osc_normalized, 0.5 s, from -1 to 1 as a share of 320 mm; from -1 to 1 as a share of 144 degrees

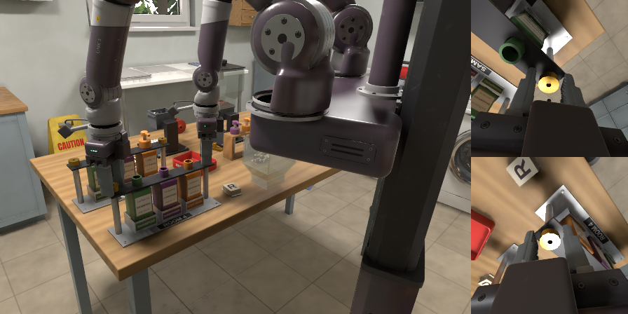R 362 -44 139, 1 0 -100, -59 81 0, 38. L 454 210 138, 1 0 -100, -26 97 0, 38. Base. Camera -103 690 521, 41 -82 -40, -88 -46 3

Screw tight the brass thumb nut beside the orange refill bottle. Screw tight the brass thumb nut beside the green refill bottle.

[0.002, 0.001, -0.002, 0.000, 0.001, 0.343, 0.20, 0.000, 0.001, 0.000, 0.000, 0.001, 0.344, 0.20, 0.000, 0.000, 0.000]
